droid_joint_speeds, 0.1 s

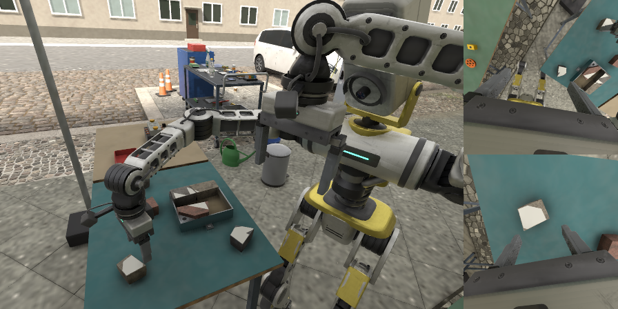R joints 92 41 -99 63 -85 84 25, 561 -318 74, -1 0 -100, -7 -100 0, 78. L joints 138 2 -106 67 139 -98 61, 403 -27 373, 0 0 -100, 0 -100 0, 110. Torso joints 355. Base. Camera 721 123 582, -66 -58 -48, -68 73 5

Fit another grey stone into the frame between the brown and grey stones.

[-0.10, -0.52, 0.06, -0.96, 0.08, 0.07, -0.60, 0.29, 0.00, 0.00, 0.00, 0.00, 0.00, 0.00, 0.00, 0.00, 0.000, 0.000, 0.000, 0.00]
